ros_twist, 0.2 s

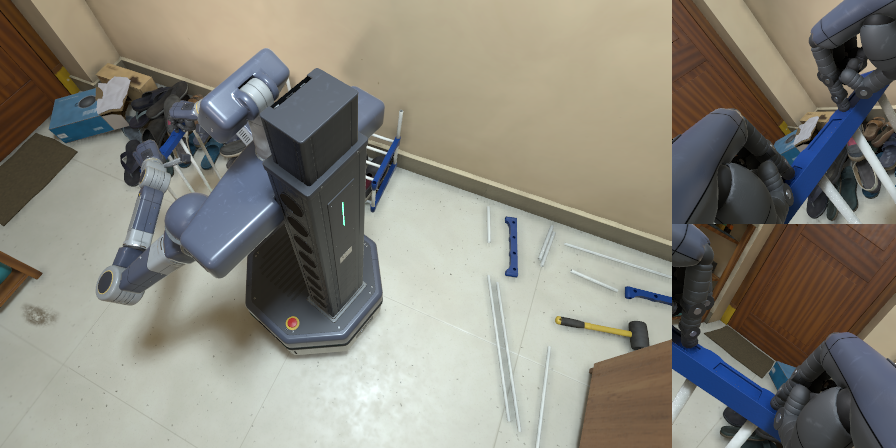R 596 -12 584, 38 30 -87, 78 40 48, 0, tips 21 44 80, 17 50 125, 6 44 74, -10 40 67, -22 38 60. L 555 97 580, 45 -21 -87, -83 25 -50, 0, tips 21 -44 81, 15 -58 127, 7 -43 74, -10 -40 66, -23 -39 60. Base. Camera -466 295 1586, 35 -33 -88, -75 -66 -5

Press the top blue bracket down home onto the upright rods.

right_twist: {linear: {x: 0.004, y: 0.000, z: 0.005}, angular: {x: 0.00, y: 0.00, z: 0.00}}
right_gripper: {position: 0.000}
right_thumb: {thumb_x: 0.000, thumb_y: 0.000, thumb_z: 0.000}
right_index: {index_x: 0.000, index_y: 0.000, index_z: 0.000}
right_middle: {middle_x: 0.000, middle_y: 0.000, middle_z: 0.000}
right_ring: {ring_x: 0.000, ring_y: 0.000, ring_z: 0.000}
right_little: {little_x: 0.000, little_y: 0.000, little_z: 0.000}
left_twist: {linear: {x: -0.003, y: 0.003, z: -0.006}, angular: {x: 0.00, y: 0.00, z: 0.00}}
left_gripper: {position: 0.000}
left_thumb: {thumb_x: 0.000, thumb_y: 0.000, thumb_z: 0.000}
left_index: {index_x: 0.007, index_y: 0.008, index_z: -0.005}
left_middle: {middle_x: 0.000, middle_y: 0.000, middle_z: 0.000}
left_ring: {ring_x: 0.000, ring_y: 0.000, ring_z: 0.000}
left_little: {little_x: 0.000, little_y: 0.000, little_z: 0.000}
cmd_vel: {linear: {x: 0.000, y: 0.000}, angular: {z: 0.00}}
